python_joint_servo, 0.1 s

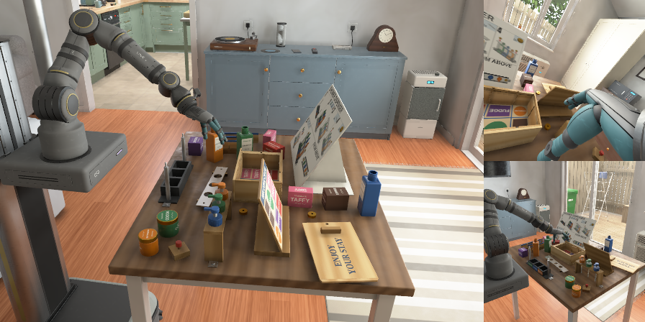R joints -90 41 -76 124 -8 9 84, 510 92 206, 34 7 -94, 74 -63 22, 81, tips 13 -10 103, 18 89 104, 3 90 105. Torso joints 577. Base. Camera 769 -1019 692, -14 89 -44, 99 16 1
arm.servo_j([-1.571, 0.715, -1.319, 2.160, -0.146, 0.161, 1.460])
arm.gripper.move(0.081)
arm.move_thumb(0.013, -0.010, 0.103)
arm.move_index(0.018, 0.089, 0.104)
arm.move_middle(0.003, 0.090, 0.105)
torso.move(0.577)
base.move(0.000, 0.000, 0.000)

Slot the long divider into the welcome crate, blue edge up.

arm.servo_j([-1.572, 0.715, -1.319, 2.156, -0.146, 0.165, 1.460])
base.move(0.001, 0.011, 0.003)
